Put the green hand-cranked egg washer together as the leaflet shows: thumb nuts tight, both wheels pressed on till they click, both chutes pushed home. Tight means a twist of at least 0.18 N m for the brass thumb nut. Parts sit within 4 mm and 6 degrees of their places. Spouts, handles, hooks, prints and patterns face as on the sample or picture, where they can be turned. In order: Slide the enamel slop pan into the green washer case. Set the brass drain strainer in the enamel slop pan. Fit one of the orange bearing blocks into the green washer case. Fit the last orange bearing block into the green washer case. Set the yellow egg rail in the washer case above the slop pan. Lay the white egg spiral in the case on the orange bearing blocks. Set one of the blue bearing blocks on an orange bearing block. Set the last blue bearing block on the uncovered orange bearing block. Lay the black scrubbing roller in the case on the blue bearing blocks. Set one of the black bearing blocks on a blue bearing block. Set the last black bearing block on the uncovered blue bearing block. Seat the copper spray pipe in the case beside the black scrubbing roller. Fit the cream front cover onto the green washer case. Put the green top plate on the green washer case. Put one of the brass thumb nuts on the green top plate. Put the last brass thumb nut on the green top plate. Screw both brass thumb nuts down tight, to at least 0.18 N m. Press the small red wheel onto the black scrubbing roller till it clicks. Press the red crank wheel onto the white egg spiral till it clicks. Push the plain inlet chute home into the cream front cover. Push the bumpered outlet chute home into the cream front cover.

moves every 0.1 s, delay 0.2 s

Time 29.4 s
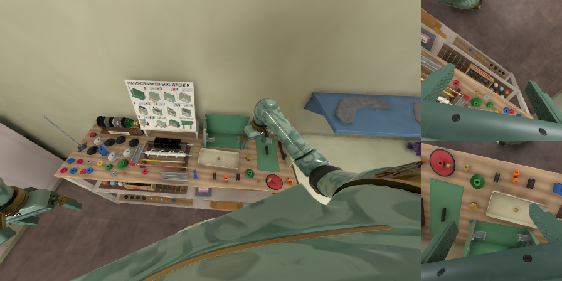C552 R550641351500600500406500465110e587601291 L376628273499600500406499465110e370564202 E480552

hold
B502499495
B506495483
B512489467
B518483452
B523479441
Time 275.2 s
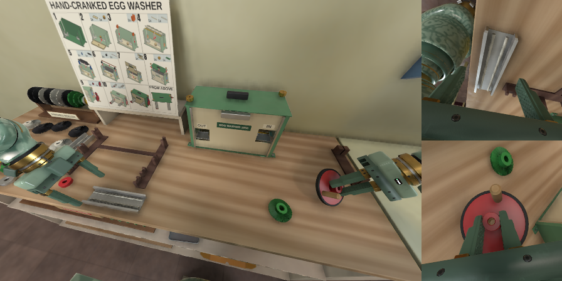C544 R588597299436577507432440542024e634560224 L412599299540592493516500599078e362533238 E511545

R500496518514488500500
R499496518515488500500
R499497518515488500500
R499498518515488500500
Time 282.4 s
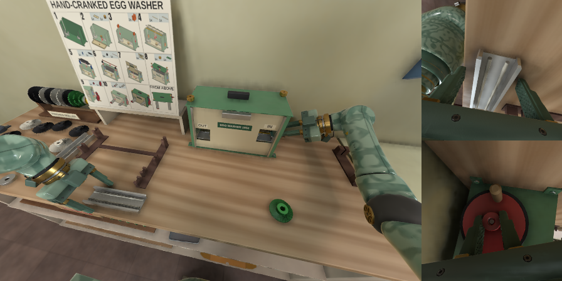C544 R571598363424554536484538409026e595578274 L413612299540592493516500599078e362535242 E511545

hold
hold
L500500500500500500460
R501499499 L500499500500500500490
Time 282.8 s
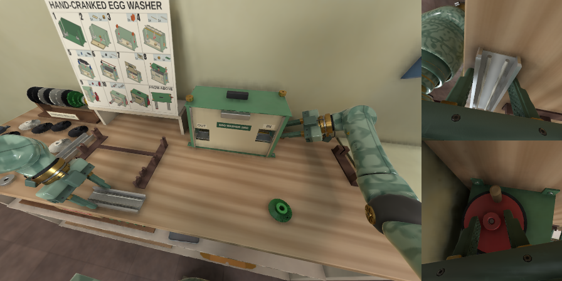C544 R572598363424554536484538409037e596578274 L413612299540592493516500599052e362535242 E511545

R505496497 L500493500501500500490
R510492494 L501485500501500500490
R515488487500501498500 L506477501500498500500
R517485481499502495500 L512472503499495501500
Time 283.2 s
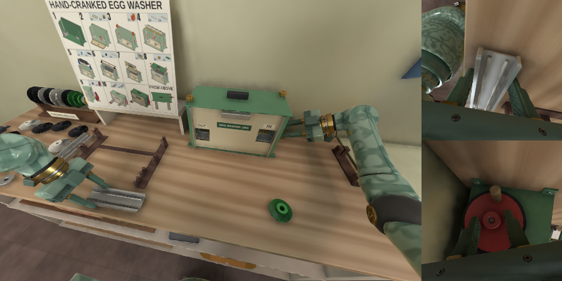C544 R574597362424554536484538409037e596578273 L413610299540592494516500599052e362535241 E511545

R514485472497503490500e519508478 L521469507499491502500
R509485464496503486500 L530467510499488502500
R507485458495504484500 L536465512498485502500
R506485456494504483500 L538464513498484503500
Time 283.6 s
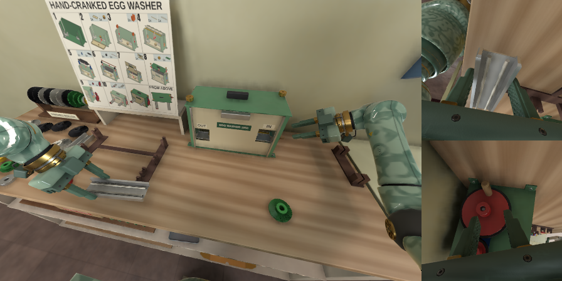C544 R580591353431563537484537409037e603580267 L419599302538593497506501600052e362534241 E511545

R507485456494504483500 L539465513499483503500
R507485456495504483500 L541468512499483502500
R508484456495504483500 L544472510499482502500
R508484456494504483500e525472480 L548478507499482502500e522509557
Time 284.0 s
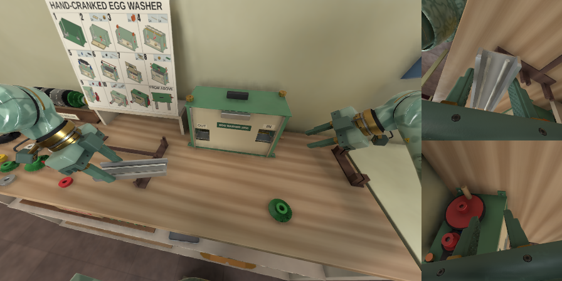C544 R583585335452580536487534407037e615579254 L435584307533594504482502598052e363537254 E511545

R508484458494504484500 L551484504499482501500
R507485462495504485500 L552491501500482500500
R506487467496503487500 L552498497500482500500
R505489473496503490500 L553503495501482500500
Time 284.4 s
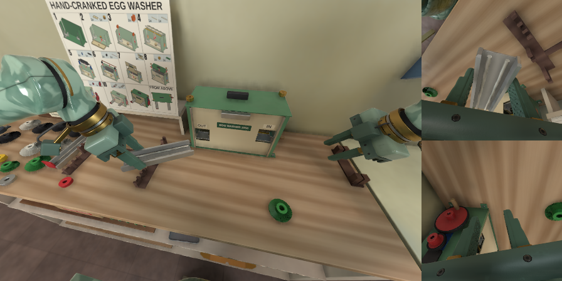C544 R586579317476591533489531406037e626568245 L456576311528595511457502590052e372541278 E511545

R504492481497502493500 L553507494501483499500
R503495488498501495500 L552508493501483499500
R501497494 L552508493500483499500
L552508493500483499500
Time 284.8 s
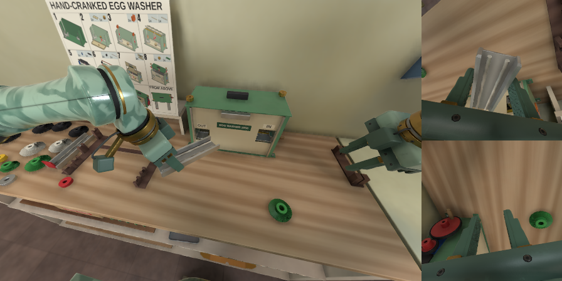C544 R588575307490595529489528405037e631558240 L478577309524595520436500577052e392540300 E511545

L552509493501483499500
L552509492501483499500e568489517
L552508492501484499500e566492511
L552508493501484499500
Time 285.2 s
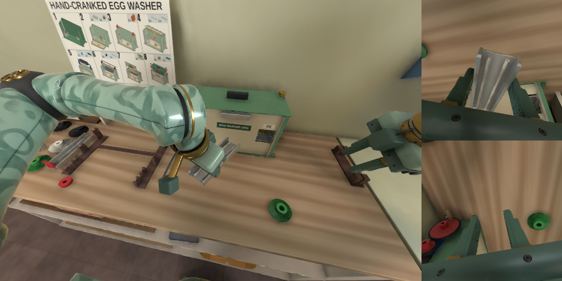C544 R588574306491595529489528405037e632556239 L501581306518595527419499558052e419534314 E511545

L552509493500483499500
L551509492500483498500
L548508493501485498500e555498489
L544507496501486499500e549501487
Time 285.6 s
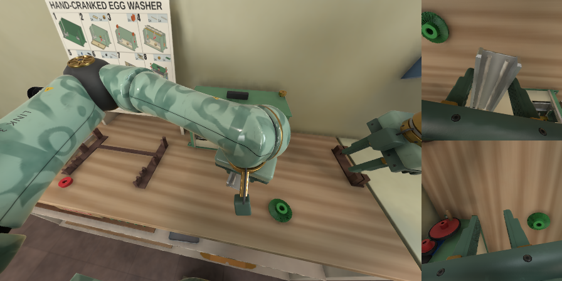C544 R588574306491595529490528404037e632556240 L523585303511594531407499537052e448529316 E511545

L535508503500489499500
L524508510500492499500
L513506513
L506504512
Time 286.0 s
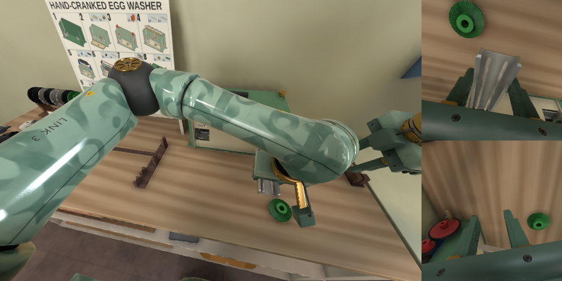C544 R588574306491595529490528405037e631556240 L540588303506594534402499520052e468528311 E511545

L501502507
hold
hold
L500500500
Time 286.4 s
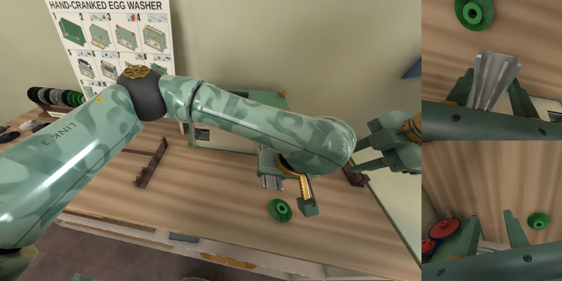C544 R588574306491595529490528405037e632556239 L542590307506594534402500518052e471531310 E511545

hold
hold
hold
R499499499
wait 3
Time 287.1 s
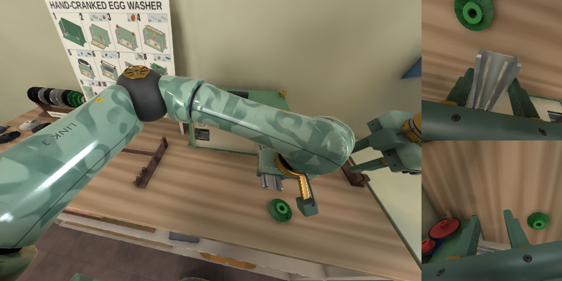C544 R588574306491595529490528405037e632556240 L542590307506594534402500518052e471531310 E511545

L500499503
L500498507
L501499509
L501500510
L501500510
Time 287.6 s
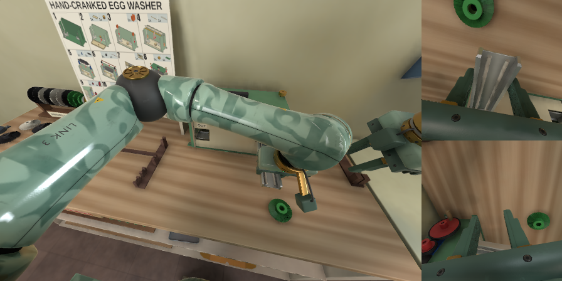C544 R588574306491595529490528405037e632556240 L543590309506594534402500518052e470531310 E511545

L501500509
L501500508
L501500507
L501500507
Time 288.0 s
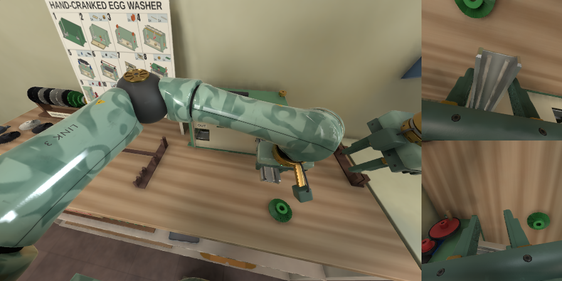C544 R588574306491595529490528405037e632556240 L543590313506594534402500518052e470532311 E511545

L502500509
L502500511
L502501511
hold
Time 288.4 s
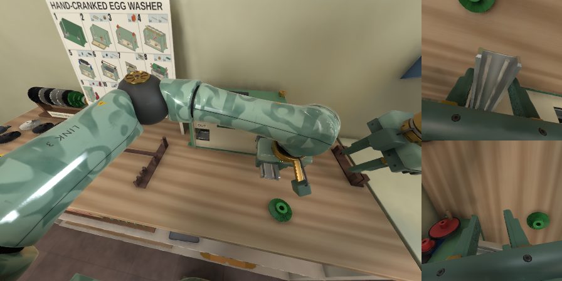C544 R588574306491595529490528405037e632556240 L544590316505594533402500517052e470533311 E511545

hold
hold
L501500507
L501501510
L502501512
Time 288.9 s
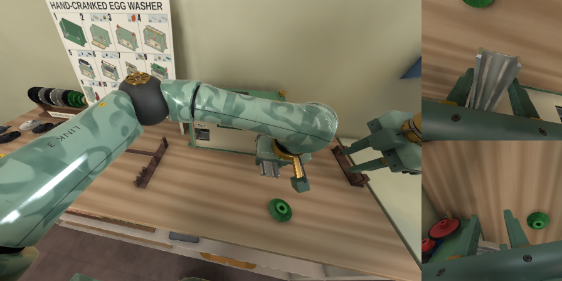C544 R588574306491595529490528405037e632556240 L544590317505594533402500517052e470534311 E511545

L502501512
L502501512
L502501511
L501501509
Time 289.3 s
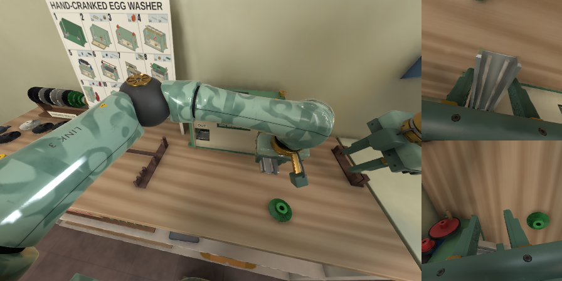C544 R588574306491595529490528405037e632556240 L545590320505594533401500517052e470535311 E511545

L501501508
L500501505
L500500501
hold
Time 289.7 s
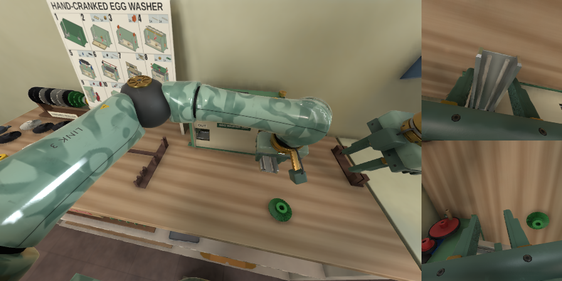C544 R588574306491595529490528405037e632556240 L545591321505594532402500517052e470535312 E511545

hold
L500500501
R500500500
L500500501501500500517
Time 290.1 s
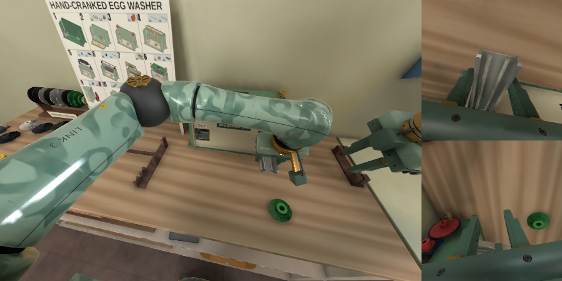C544 R588574306491595529490528405037e632556240 L545591321505594533402500518052e470535311 E511545

hold
hold
hold
L499498499
L499492498e499499500
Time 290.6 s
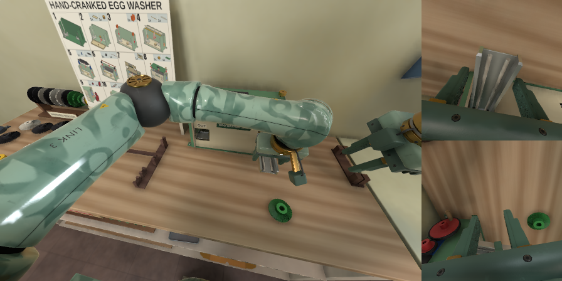C544 R588574306491595529489528405037e632556240 L545591321505594534402499518069e470535311 E511545

L498485497
L491481497
L480481499
L465487503
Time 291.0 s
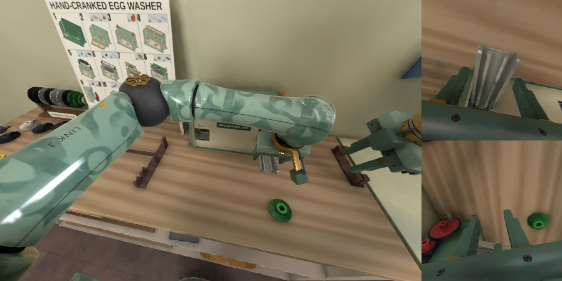C544 R588574306491595529490528405037e632556240 L544588320505594534402499518069e470534311 E511545

L453493505499500500500
L446496507498500500500
L443498507e445500507
L443499506e444503503
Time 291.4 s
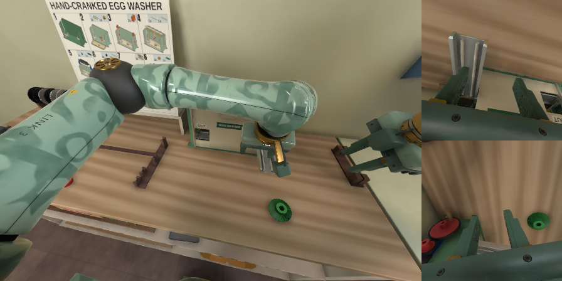C544 R588574306491595529490528405037e632556240 L531582321506594534402500518069e456529315 E511545

L443499506498500501500e445503498
L443500507e443506494
L443502507
L443503508499500501500
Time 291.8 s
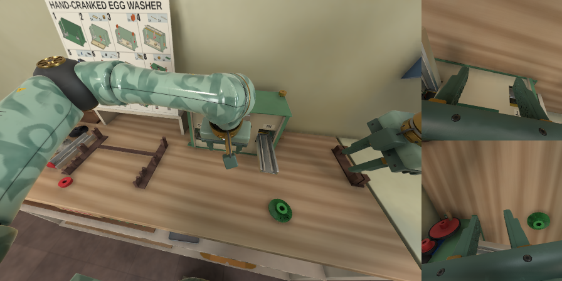C544 R588574306491595529490528405037e632556239 L507581324506595532402501518069e432529316 E511545

L443504507498499502500
L443505507
L443507507498500501500
L443507507
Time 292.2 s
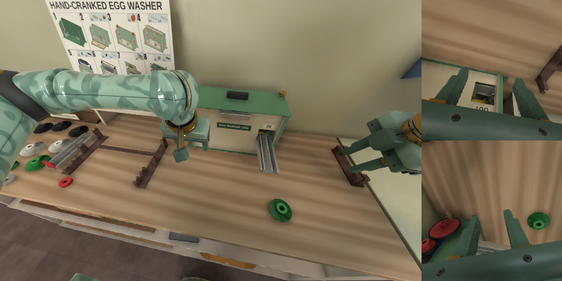C544 R588574306491595529490528405037e632556239 L483582327506595530402500518069e408533310 E511545

L443507507
L444507507499500501500
L444507507
L444507507499500501500
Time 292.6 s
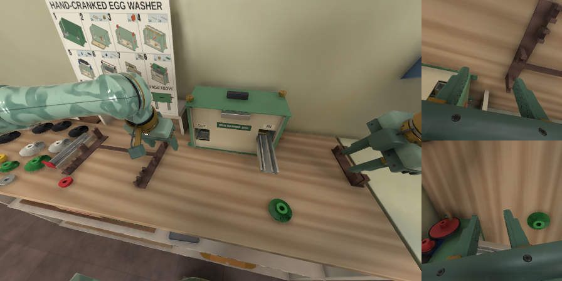C544 R588574306491595529490528405037e632556239 L459585330505596529402500518069e387538296 E511545

L444506507499499501500
L444507507
L444507507499500500500
L444507507
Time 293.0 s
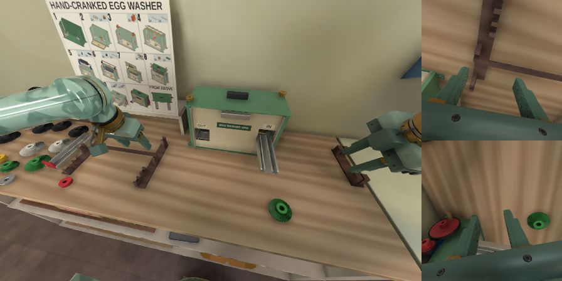C544 R588574306491595529490528405037e632556240 L435588333504596527402500518069e373540279 E511545

L445506507499500501500
L445506507499500501500
L444506507499500501500
L444506507499500501500
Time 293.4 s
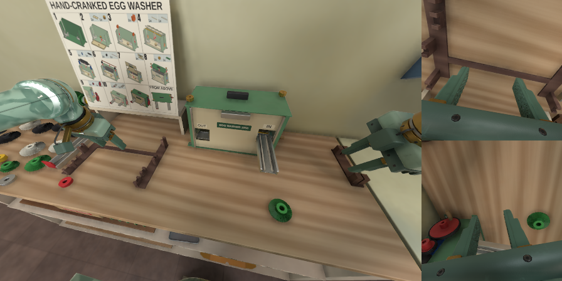C544 R588574306491595529490528405037e632556240 L411592336505597525402500518069e366540264 E511545

L445507507499500501500
L445507507499500501500
L445507507
L447506506499500501500
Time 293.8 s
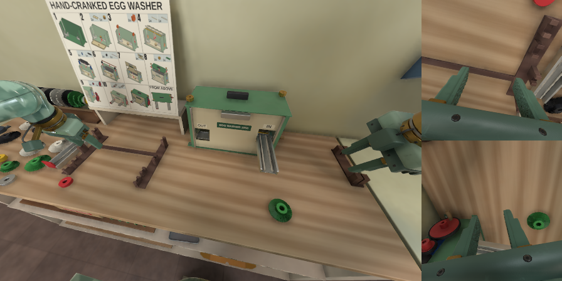C544 R588574306491595529490528405037e632556240 L387594339504597523402500518069e364540257 E511545

L451506506
L459505506
L468503505
L478502503499500501500
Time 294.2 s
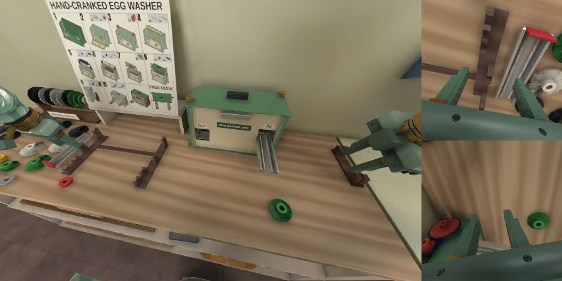C544 R588574306491595529490528405037e632556240 L365597342504598521402500518069e364540258 E511545

L485501502
L493501501
L498500500
hold
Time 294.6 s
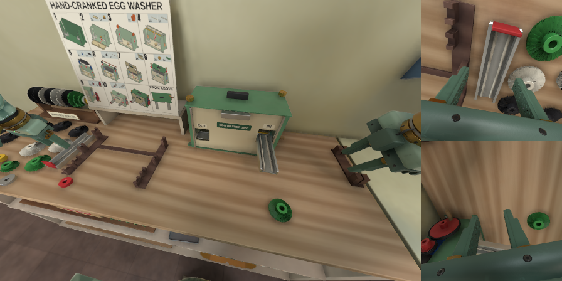C544 R588574306491595529490528405037e632556240 L354599343504598520402500518069e365541261 E511545

hold
L500506501
L500513501
L500519501
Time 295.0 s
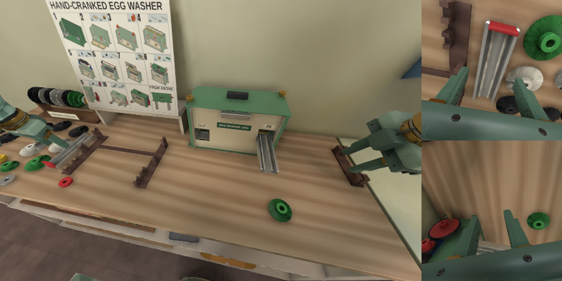C544 R588574306491595529490528405037e632556240 L353599343503598520402500518069e365541261 E511545

L500522500500499500500
L500520500
L500516500
L500512500
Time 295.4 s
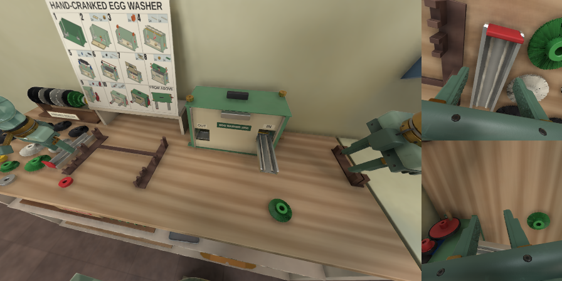C544 R588574306491595529490528405037e632556240 L353608344503598520402500518069e366542263 E511545

L500509499
L500505499
hold
hold
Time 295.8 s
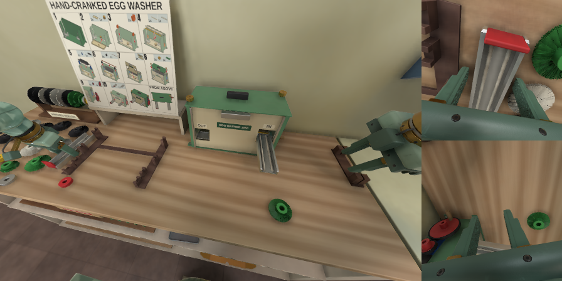C544 R588574306491595529490528405037e632556240 L353613344503598520402500518069e366543264 E511545

hold
L500499499501500500460
L500499499501500500460
L500499499500500500460
L500499500500500500490
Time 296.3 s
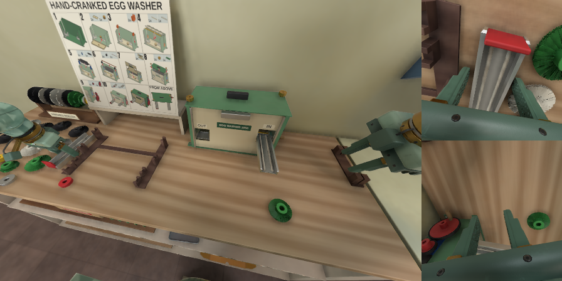C544 R588574306491595529490528405037e632556240 L353613344503598521402500517052e366543263 E511545

L500495500500500500490
L500489500500500500490
L500480500
L500471499
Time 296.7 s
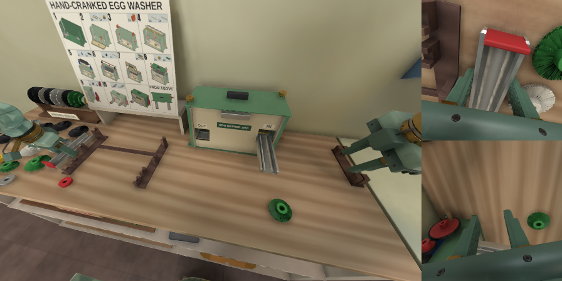C544 R588574306491595529490528405037e632556240 L353612344503598521402500518052e366543263 E511545

L504464498
L511460497
L524465495
L539476492
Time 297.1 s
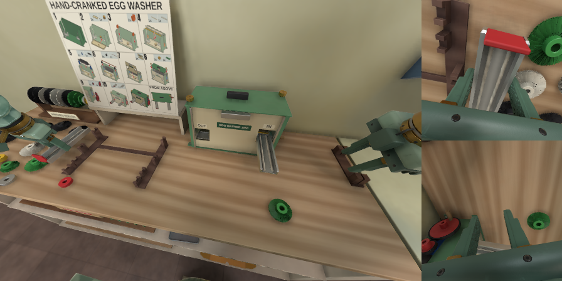C544 R588574306491595529490528405037e632556240 L354601344503598521402500517052e365541261 E511545

L549487489
L553494488
L555499487
L555500488
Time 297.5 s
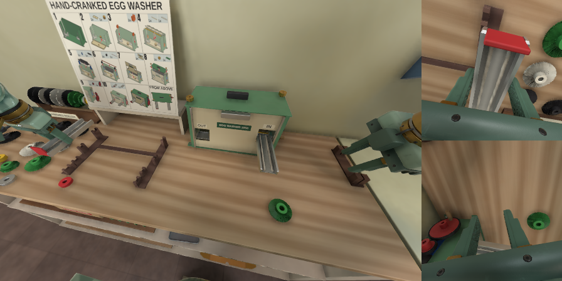C544 R588574306491595529490528405037e632556240 L368590341502598521402499517052e364539257 E511545

L555500488
L556501488
L555501488
L555500488500500499500
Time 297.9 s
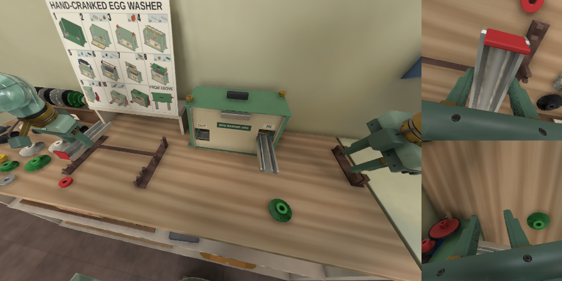C544 R588574306491595529490528405037e632556240 L391590336502598521401499517052e364539257 E511545

L555500487
L555500488
L554500488500501499500e512505530
L554499488e516503534
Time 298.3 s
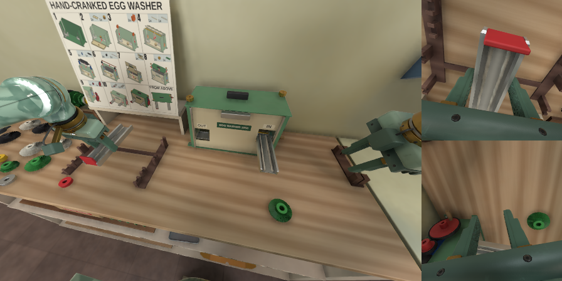C544 R588574306491595529490528405037e632556240 L414590331502598522401499517052e366541264 E511545

L554499488e519503537
L554501488
L554503488
L554504488501500499500
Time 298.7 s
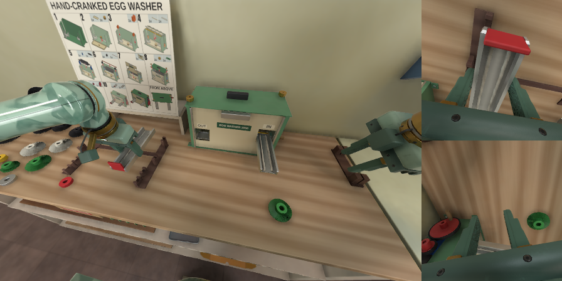C544 R588574306491595529490528405037e632556240 L437590327503598522402499518052e373543279 E511545

L553507488
L552510488
L550513489
L546514490
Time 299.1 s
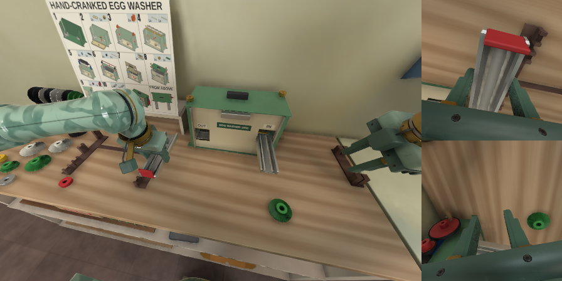C544 R588574306491595529490528405037e632556240 L460592322503597523402499517052e387545297 E511545

L539514495
L530512504
L519509510
L509506512
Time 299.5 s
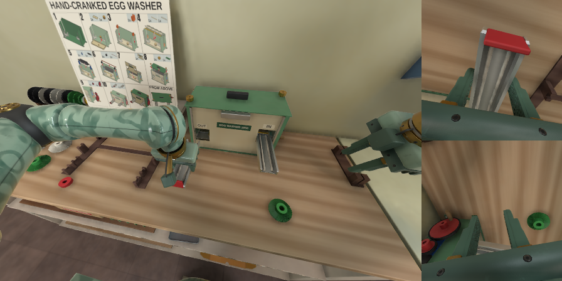C544 R588574306491595529490528405037e632556240 L480598318503597523402499517052e406547309 E511545

L503502509
L500500504
hold
hold
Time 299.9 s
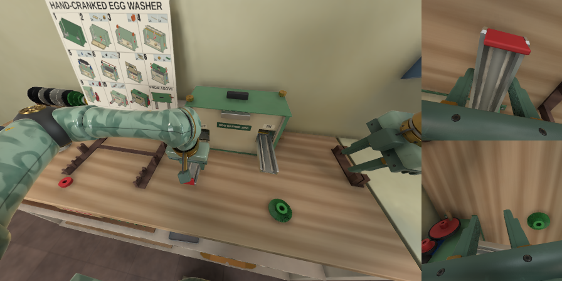C544 R588574306491595529490528405037e632556240 L485601323504597523402500518052e411550311 E511545

hold
L500499504
L501499509
L502500511
